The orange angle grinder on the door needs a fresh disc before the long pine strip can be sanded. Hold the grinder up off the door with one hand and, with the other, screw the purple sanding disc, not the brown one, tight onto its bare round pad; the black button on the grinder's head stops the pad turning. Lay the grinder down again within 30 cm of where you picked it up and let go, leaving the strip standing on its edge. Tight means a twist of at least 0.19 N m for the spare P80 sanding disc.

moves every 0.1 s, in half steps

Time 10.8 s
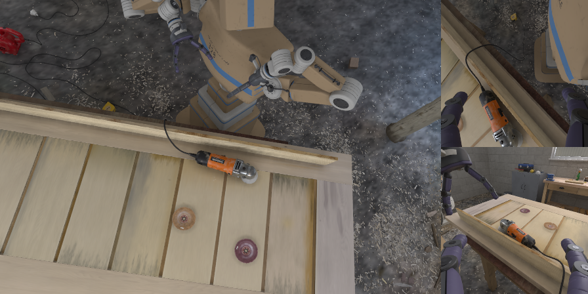C568 R496769447545529415412501453126t500426646i500574647e427780525 L546774423457590507573530561126t500575646i500426647e631734400

R500498503 L500498503
R503494503 L500494503
R503484503e500486503 L503484503e504484507
R503470503e501472507 L503472503e508470512
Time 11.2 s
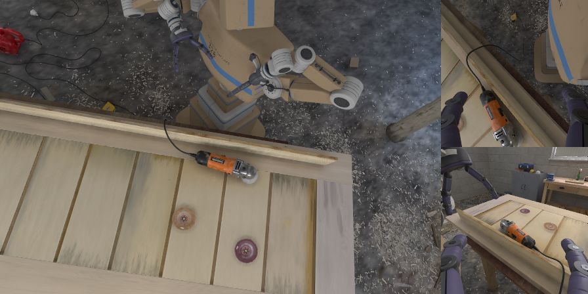C568 R496767447545529416412501453126t500426646i500574647e428778526 L546772423457590507573530561126t500575646i500426647e632733400

R501458504e501462510 L503460503e506456513
R500450503e501454507 L501450504e504450513
R500444503e503448506 L500442503e502448514
R500450503e501454504 L500448503e502452511
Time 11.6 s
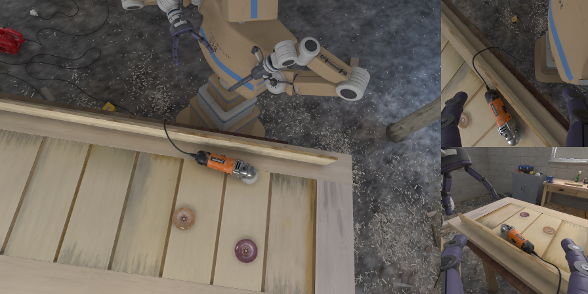C568 R496756447545529415412501453126t500426646i500574647e428768527 L546761423457590507573530561126t500575646i500426647e633724403

R501454501e501458504 L501454501e502456509
R503460503e501462504 L501460501e503458506
R503458503e501462504 L501460501e501458504
R500460503e501464504 L501460504e501458504
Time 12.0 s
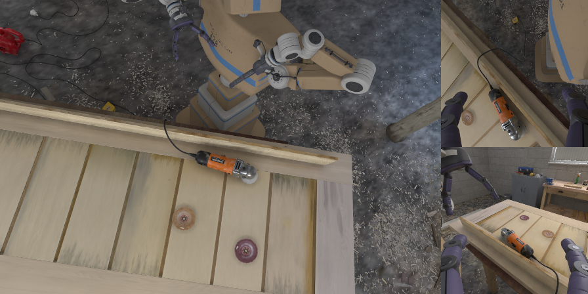C568 R496748447545529415412501453126t500426646i500574647e428759528 L546753423457590507574530561126t500575646i500426647e634715405

R500458503e501462504 L500458503e501456504
R500458503e501460504 L500456503e501456504
R501460501e501464504 L501460501e503458503
R501460501e500462503 L503460503e501456504
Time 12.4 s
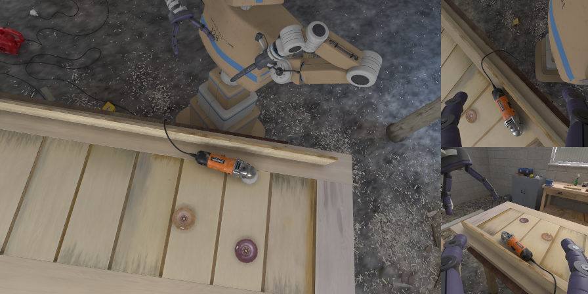C568 R496739447545529416412501453126t500426646i500574647e428751529 L546745422457590507573530561126t500575646i500426647e634706406

R501454504e501458504 L500454503e501454504
R501458504e501462504 L500458503e501456504
R500460503e500462503 L500460503e501458504
R501464501e500466503 L503462503e503460503
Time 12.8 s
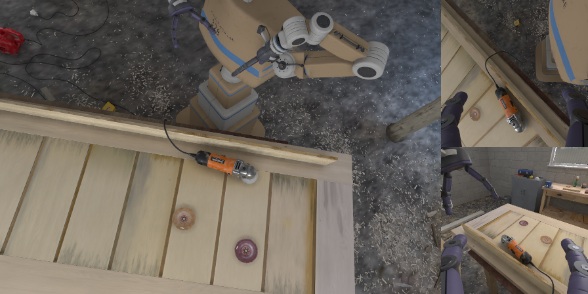C568 R496731447545529415412501453126t500426646i500574647e429742530 L546736423457590507573530561126t500575646i500426647e634696407

R501472501e501474504 L503472503e501464499
Le501476499
L500496503
hold
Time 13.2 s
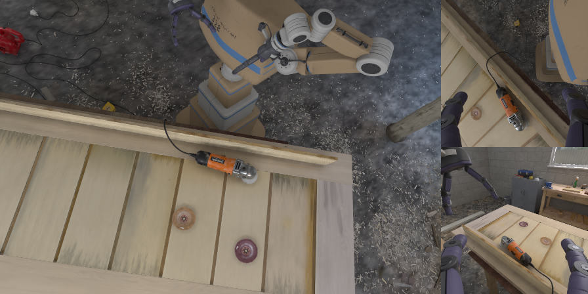C568 R496729447545529415412501453126t500426646i500574647e429739530 L546734423457590507573530561126t500575646i500426647e635691407

hold
hold
L498492491503496506500t500497500i500504500
L492486480505490512500t500495500i500505500
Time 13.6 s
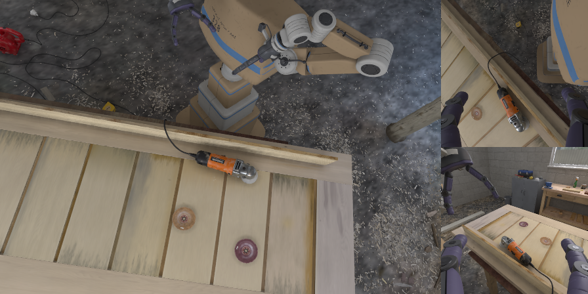C568 R496729447545529415412501453126t500426646i500574647e429739530 L545733421454589508571531563126t500573646i500428647e635692406

L486480467510484517500t500495500i500505500
L481476455515478522500t500496500i500504500
L481474447514474525500t500496500i500504500
L484476444514474525500t500498501i500505501
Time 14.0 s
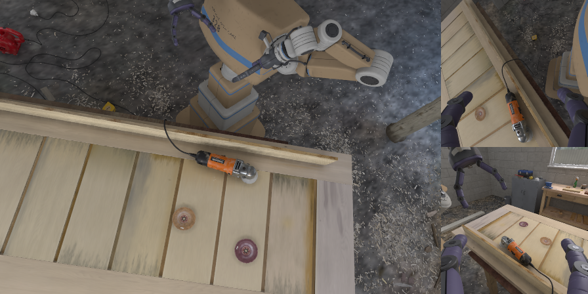C568 R496729447545529416412501453126t500426646i500574647e429739530 L541729411440580508555534576116t500567646i500434647e637698401

R501496504 L486478440514474525500t500486503i500523503
L489480434513472523500t500495501i500509502
L491482430513472520500t500483502i500526502
L491484427513470520500t500507497i500488497
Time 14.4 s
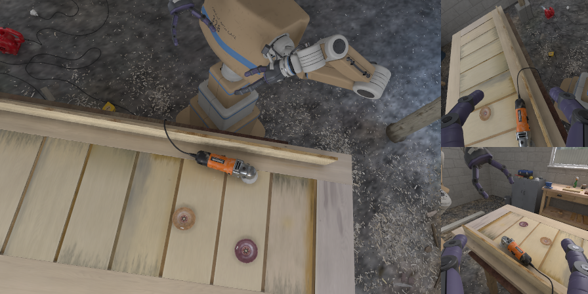C568 R496728447545529416412501453126t500426646i500574647e429739530 L538725398428570505537532587093t500558648i500448650e639707395

L494492425513470520500t500508498
L497496422513468520500
L498500418515468519500i500491498
L498504418513468518500
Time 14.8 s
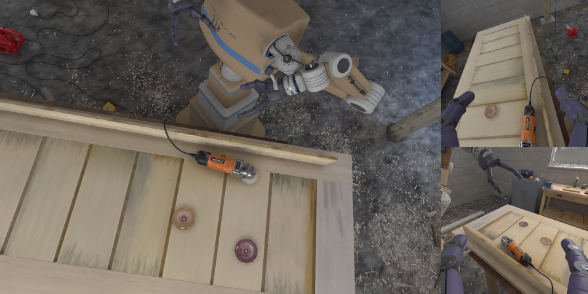C568 R496728447545529415412501453126t500426646i500574647e429739530 L537725378418557494510524597114t500566646i500436647e638717388

L500512416513468515500e491548473
L501518418512466513500e499538487
L505524417512466513500e508532500
L505530417512466513500
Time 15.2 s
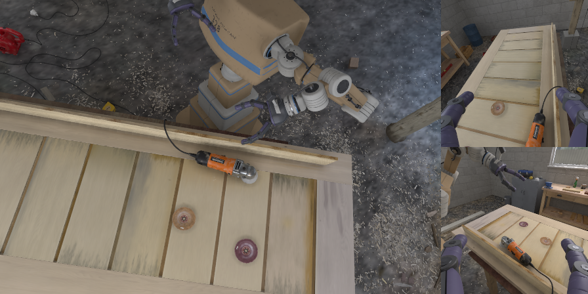C568 R496728447545529415412501453126t500426646i500574647e429739530 L537729360416550481486514598114t500566646i500435647e638726384

L505538417514464512500
L507544418514464512500
L507550418514464509500
L508554420512464508500
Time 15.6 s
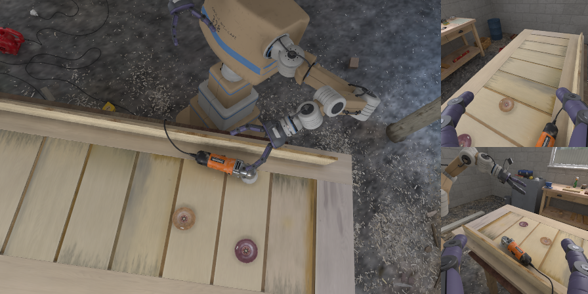C568 R496728447545529415412501453126t500426646i500574647e429739530 L538738344418547467465503593114t500566646i500435647e640728387

L508562420512464508500
L511566425511464506500
L510570428511462506500
L509574432510464505500
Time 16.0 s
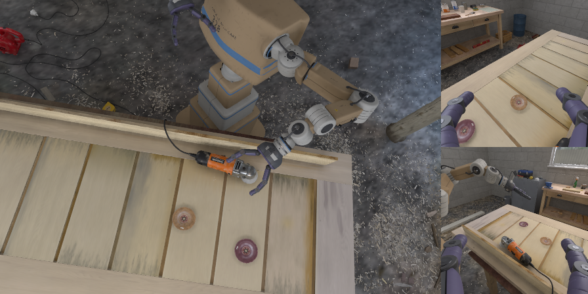C568 R496728447545529416412501453126t500426646i500574647e429739530 L540755325428548450440492580115t500566646i500435647e639729385

L509576438510466502500
L510582440510464502500
L514582444508466500500
L515584448507466499500
